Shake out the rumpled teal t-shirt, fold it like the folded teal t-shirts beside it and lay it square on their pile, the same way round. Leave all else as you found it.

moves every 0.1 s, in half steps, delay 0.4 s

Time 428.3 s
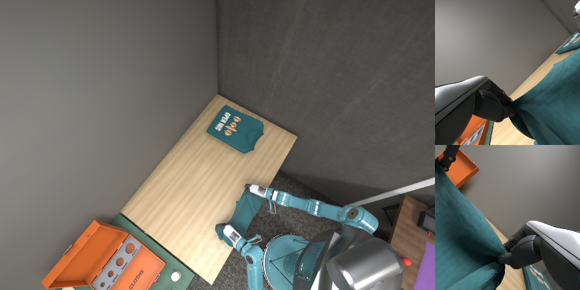C565 R539812325456587523423450540000t516539625i522550625m504548626e638823301 L504805274462587532567550444000t515457624i522448626m504451625e548817186

hold
L500502500
hold
hold
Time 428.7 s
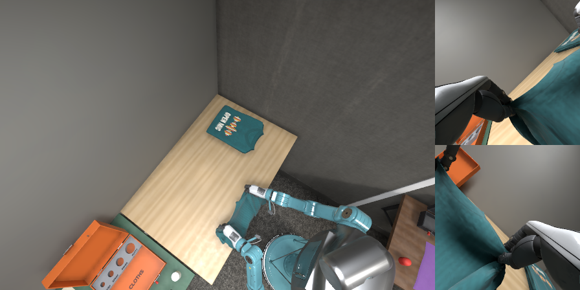C565 R539816325456587523423450540000t516539625i522550625m504548626e637830300 L504808274462587532566550444000t515457624i522448626m504451625e548824189

hold
hold
hold
hold
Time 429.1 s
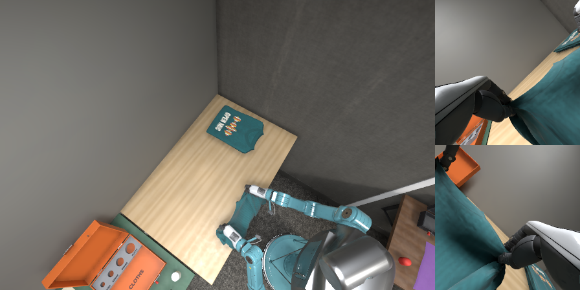C565 R539816325456587523423450540000t516539625i522550625m504548626e637830300 L504808274462587532567550444000t515457624i522448626m504451625e549824189

hold
hold
hold
hold
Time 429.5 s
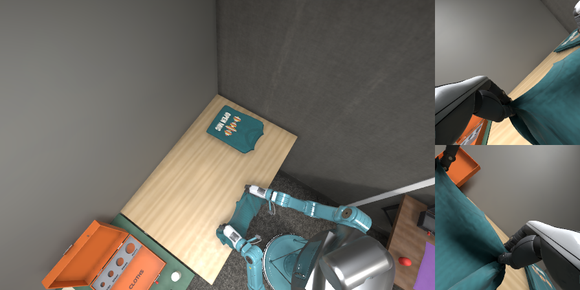C565 R539816325456587523423450540000t516539625i522550625m504548626e637830300 L504808274462587532567550444000t515457624i522448626m504451625e549824189

hold
hold
hold
hold
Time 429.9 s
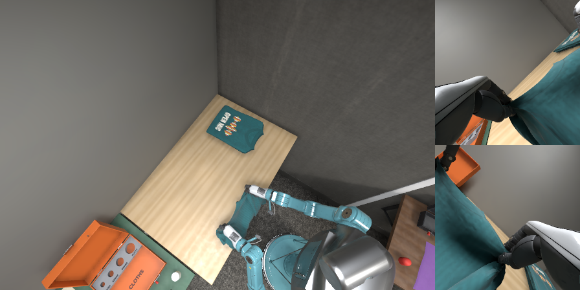C565 R539816325456587523423450540000t516539625i522550625m504548626e637830300 L504808274462587532567550444000t515457624i522448626m504451625e549824189

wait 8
R481498511e489490522 L479500515
R463494524500502500500e476478543 L457500528
R452494532e472472551 L448500536e463472514
R454494532e472472545 L448500534502498500500e457468512
R457492530e469474531 L448500532
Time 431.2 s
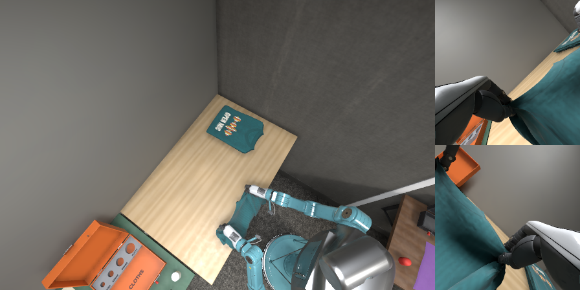C565 R539816325456587523423450540000t516539625i522550625m504548626e637830300 L504809275462587532567550444000t515457624i522448626m504451625e549824189

R457492530500502502500e467476520 L450500534
R455492530e469472525 L450498536500498502500e477472525
R455494530e471468531 L448500536e467464518
R456492532500502500500e469468525 L448500534e469464521
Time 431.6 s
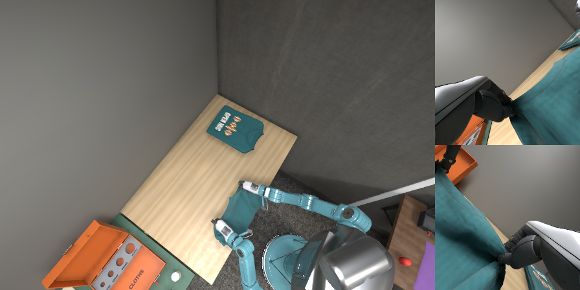C565 R529815332456587524424450541000t516539625i522550625m504548626e631825309 L493809282462587532567550445000t515457624i522448626m504451625e542819192

R457494530e467472515 L448500534e479468525
R455492528e467468518 L450498534e475462523
R457492530e471462523 L450498534502498500500e475458523
R456492532500502500500e469462519 L448500532e483460529
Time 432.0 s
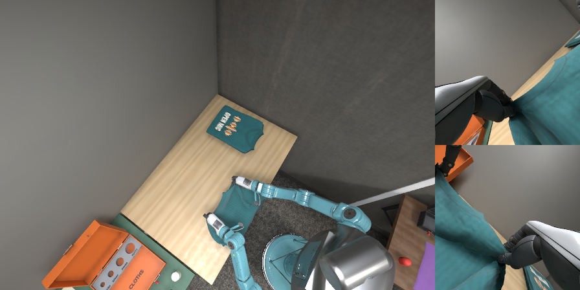C565 R519813338456587524424450542000t516539625i522550625m504548626e624819315 L482809289461587531567550445000t515457624i522448626m504451625e536813197

R457494530e469460517 L450500534
R455494528e469458517 L450500534
R459492528502502502500e469462511 L452498532500498500500
R475494517 L471500521
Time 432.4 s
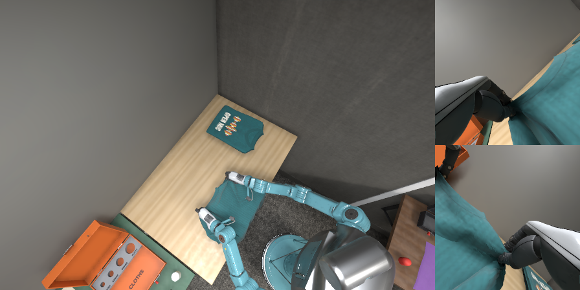C565 R510811345457587524424450543000t516539625i522550625m504548626e617811319 L471808296461586531568550446000t515457624i522448626m504451625e531804202

hold
R500500500
hold
hold
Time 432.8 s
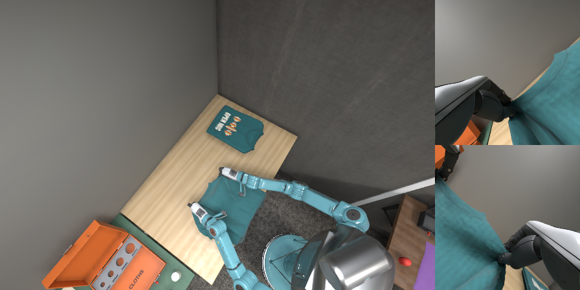C565 R501810350457587525425450544000t516539625i522550625m504548626e610803322 L461808303461587531568550447000t515457624i522448626m504451625e529796211

hold
hold
hold
hold
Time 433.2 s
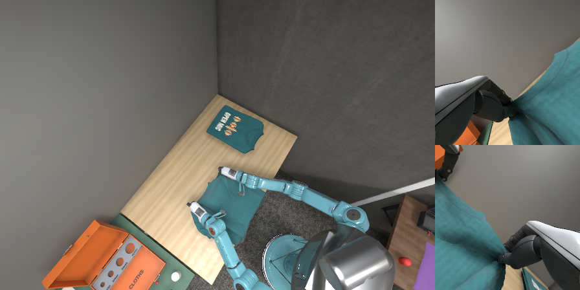C565 R500810351457586525425450544000t516539625i522550625m504548626e609802322 L461809303461587531568550447000t515457624i522448626m504451625e529795212

hold
hold
hold
hold
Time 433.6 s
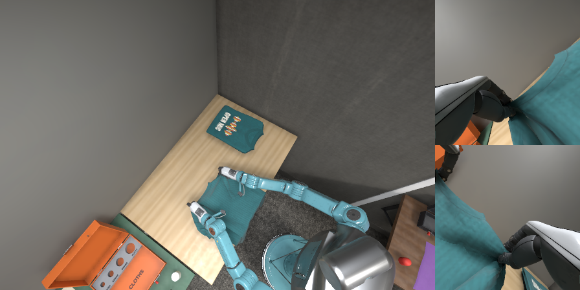C565 R500810351457586525425450544000t516539625i522550625m504548626e609802322 L461809303461587531568550447000t515457624i522448626m504451625e529795212

hold
hold
hold
B504500500
B513500500
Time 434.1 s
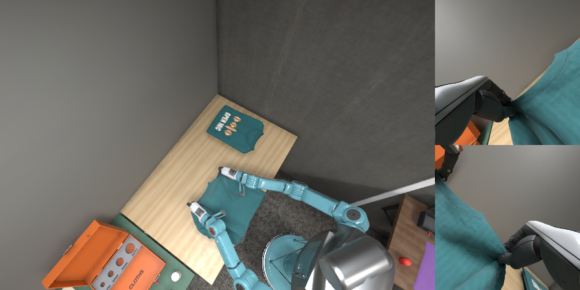C565 R501810351457586525425450544000t516539625i522550625m504548626e609802322 L461809303461587531568550447000t515457624i522448626m504451625e529795212

B525501500
L496504502500500500500 B537501499
B547501499
B555500499
B560500500
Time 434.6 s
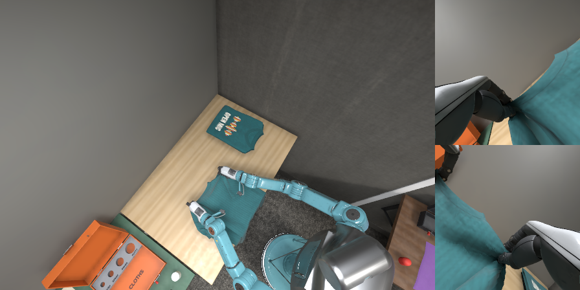C565 R499809352456586526426449543000t516539625i522550625m504548626e607802323 L459808304460586531568550447000t515457624i522448626m504451625e527795213

B561501500
B561501499
B558501499
B552501499
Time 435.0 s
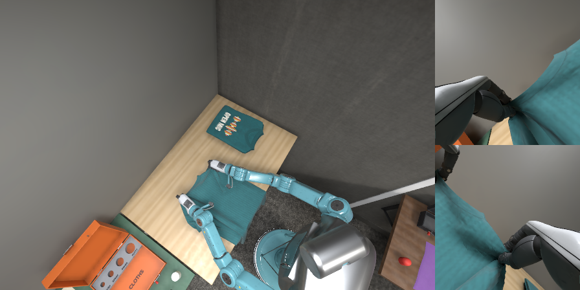C565 R482810363457586526426450544000t516539625i522550625m504548626e591802334 L442808316460586531568550447000t515457624i522448626m504451625e510795224

B544500499
B534500500
B523500500
B511500500
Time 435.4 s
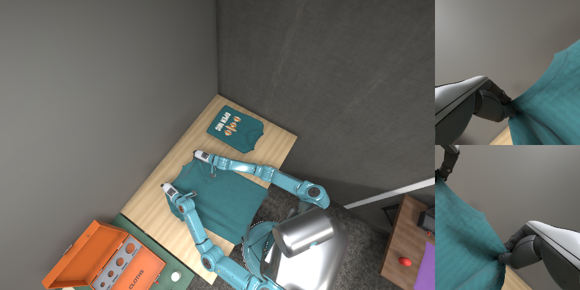C565 R459810379457586526426450544000t516539625i522550625m504548626e568802349 L419809332461586531568550447000t515457624i522448626m504451625e487795240

R502498498500500500500
hold
hold
hold
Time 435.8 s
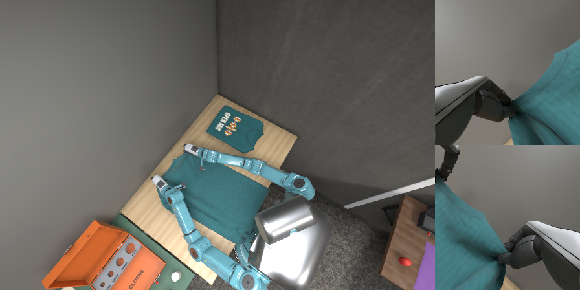C565 R446810388457587526426450544000t516539625i522550625m504548626e555802358 L406809341461587531568550446000t515457624i522448626m504451625e474795249

hold
hold
hold
hold
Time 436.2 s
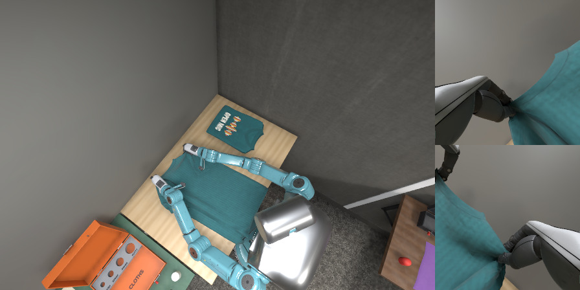C565 R446810388457587526426450544000t516539625i522550625m504548626e554802359 L406808341461586531568550447000t515457624i522448626m504451625e474795249

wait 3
R500502500 L500502500
R500516500e495524488 L500516500e508524508
R498536500e487552479 L500536502e513554517
R498550500e485568477 L498552502e515572519
R498550502500500498500e487568479 L498552502e513572519
R500544500500500500500e487564481 L500544500500500500500e511568517
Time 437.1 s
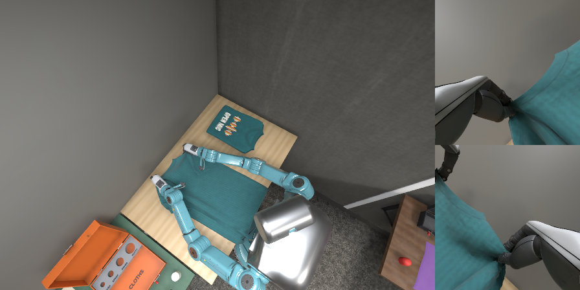C565 R446810388457586526426450544000t516539625i522550625m504548626e554804358 L406809341460586531568550447000t515457624i522448626m504451625e474797250

R500534500e487562485 L500532498e509564516
R502516500e487550487 Le507552516
Re490524490 L502500498
hold
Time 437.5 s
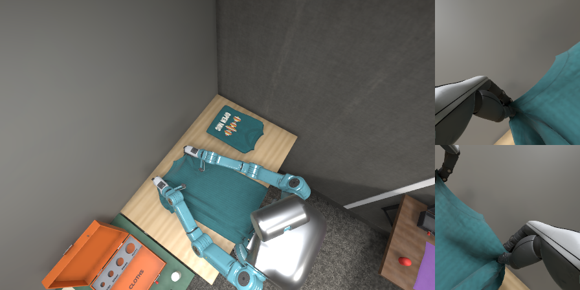C565 R445820388457587525425451544000t516539625i522550625m504548626e552815354 L405818341461587531568550446000t515457624i522448626m504451625e477808253

R500496498
hold
L498504502
hold
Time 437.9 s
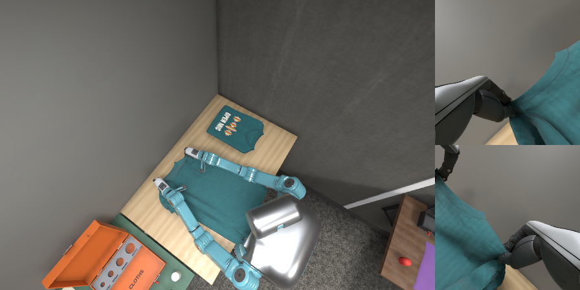C565 R446824388457587525425450544000t516539625i522550625m504548626e549825352 L405823341461587531568550446000t515457624i522448626m504451625e478819256

hold
R490512508e501492512 L492514506500502500500
R479524515500498500500e499484522 L481528513e484484497
R475528519500496498500e497478526 L475534515498504498500
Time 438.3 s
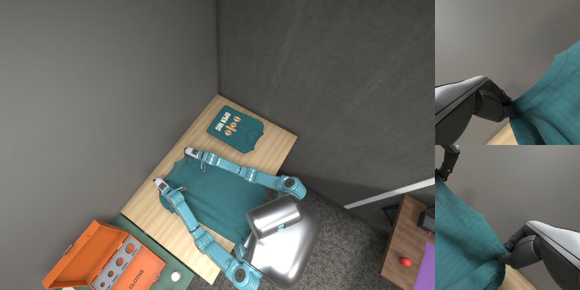C565 R446824388457587525425450544000t516539625i522550625m504548626e549824351 L406822341461587531568550446000t515457624i522448626m504451625e478818256

R477528517498496498500e495476524 L475532515498504498500
R477528517498498498500e489476516 L477530515498504498500
R477528519498498498500 L479530515498504498500
R475528517 L477532517498506498500
